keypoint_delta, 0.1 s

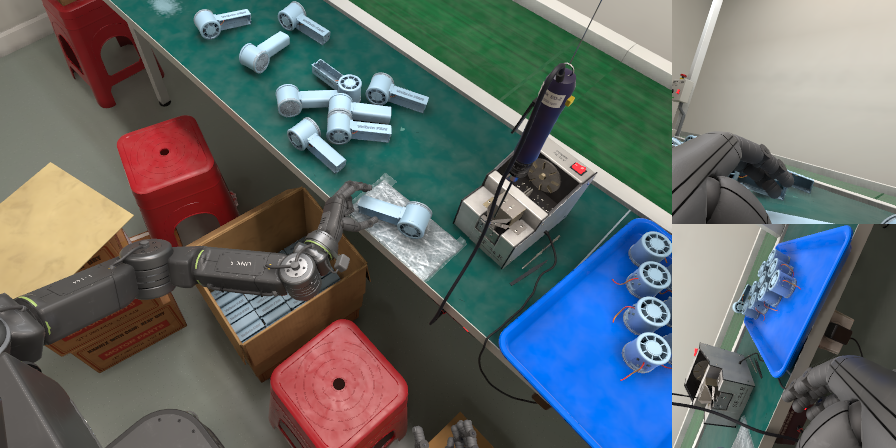R 152 752 126, -15 -9 98, 85 49 17, 75, tips 13 -5 104, 17 83 105, 3 83 105, -11 84 102, -24 84 88. L 68 829 555, 83 33 45, 25 50 -83, 50, tips 13 -8 105, 20 -71 105, 5 -71 105, -8 -34 55, -18 -33 50. Camera 870, 0 85 52, 100 0 0

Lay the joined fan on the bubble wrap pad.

R500500500496498499504502501t500500500i500500500m500500499r500500500l500500500 L496480495502503495499497505t500503500i500497500m500498500r500500500l500500499
